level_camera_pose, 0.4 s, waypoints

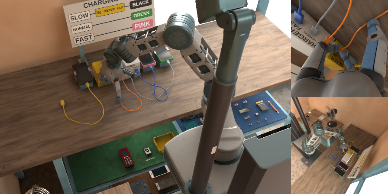R -150 1068 1092, -16 91 38, -92 0 -38, 6, tips 0 -12 156, 105 0 152, 0 12 157, -100 0 154. Base. Camera 1123, 0 74 68, 100 0 0
R462767523484591538408500462006t500500500i500500500m500500500r500500500 B500500500

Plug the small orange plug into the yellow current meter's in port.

R462768524484591539408500462000t500522485i494500503m500465473r502500501 B500500499
